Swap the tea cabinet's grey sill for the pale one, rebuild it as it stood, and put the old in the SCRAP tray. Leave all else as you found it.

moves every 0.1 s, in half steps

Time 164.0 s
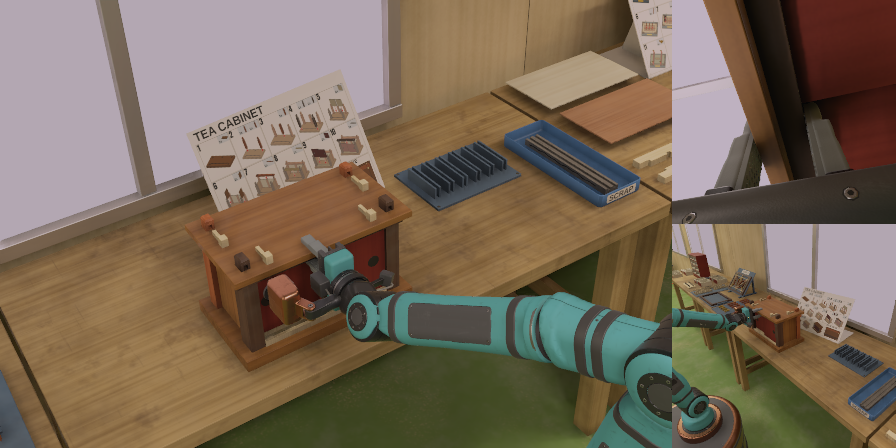C536 R474761584447501585501600500042

hold
R501496497
hold
R506496490
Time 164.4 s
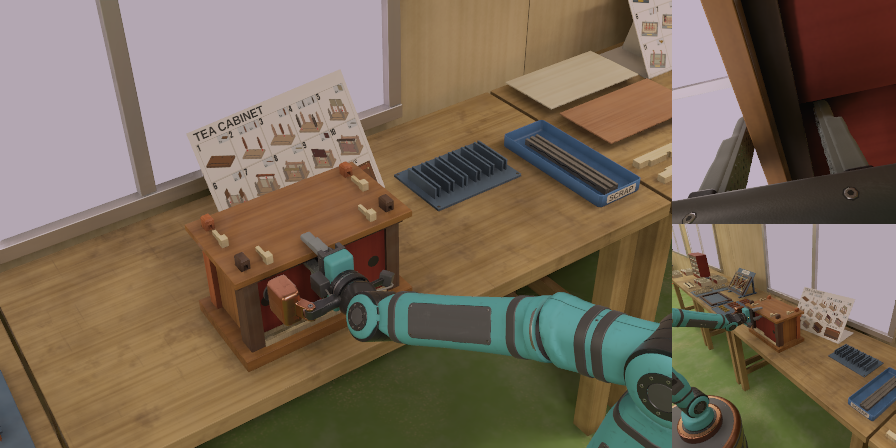C536 R474761584447501585501600499048

R514498476
R526498457
R536496441500498500482
R536492443496496505500
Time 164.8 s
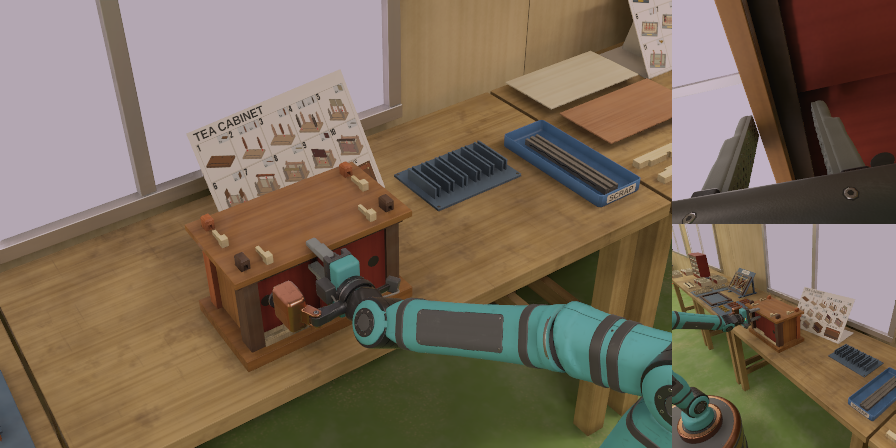C536 R478761578447501585501600499034

R528490456492492509500
R515486472483486515500
R507478485476482522500
R502472489468482524500
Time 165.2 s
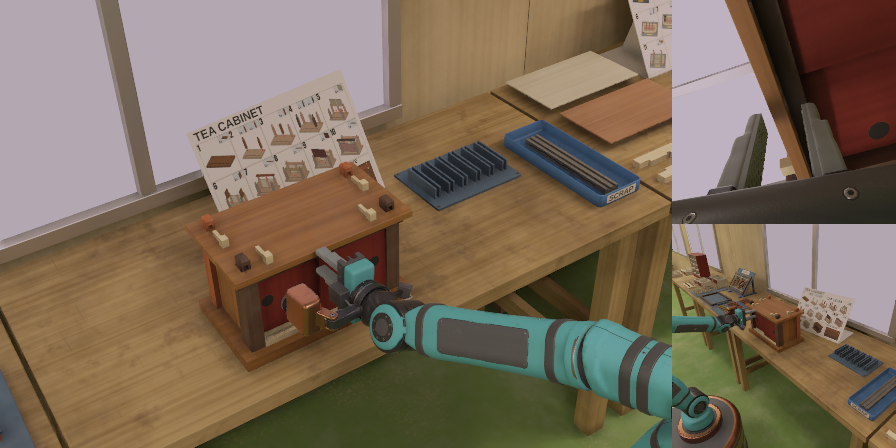C536 R481759572441503581494599491030

R499470491462484523500
R496472491457490519500
R495474492455494515500
R492472491454498512500
